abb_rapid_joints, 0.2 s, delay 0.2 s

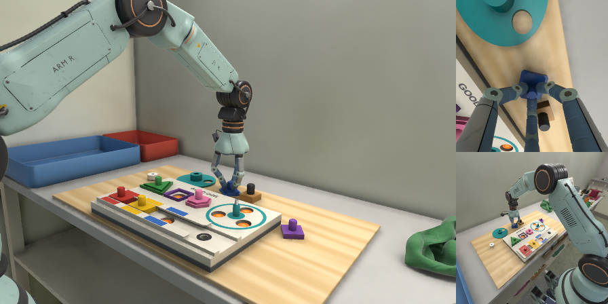R joints 2 36 77 1 56 46, 568 -21 822, 0 1 -100, 65 -76 -1, 18, tips 0 -17 147, 14 9 147, -15 8 147. Torso joints 164. Base. Camera -139 -562 1130, 76 60 -24, 62 -78 3
MoveAbsJ [2.3,35.9,77.4,1.1,55.5,46.4], vmax, fine, tool0;
g_MoveTo 17.7;
Set_thumb [0.0,-16.8,146.9];
Set_index [14.3,8.5,147.1];
Set_middle [-14.9,8.5,147.1];
Set_torso [164.1];
Set_base [0.0,0.0,0.0];

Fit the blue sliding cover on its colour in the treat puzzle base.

MoveAbsJ [2.3,35.8,77.5,1.1,55.5,46.4], vmax, fine, tool0;
g_MoveTo 0.0;
Set_thumb [0.0,-5.8,142.1];
Set_index [0.2,0.4,139.9];
Set_middle [-0.5,0.2,139.9];
Set_base [0.0,-0.2,0.0];
